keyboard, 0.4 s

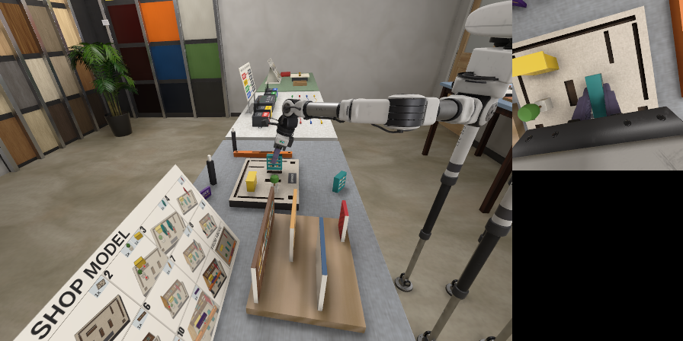R 53 455 895, -32 95 5, 15 0 99, 22. Base. Camera 549, -2 49 87, 100 5 0

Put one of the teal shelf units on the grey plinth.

> a1 f4 x6
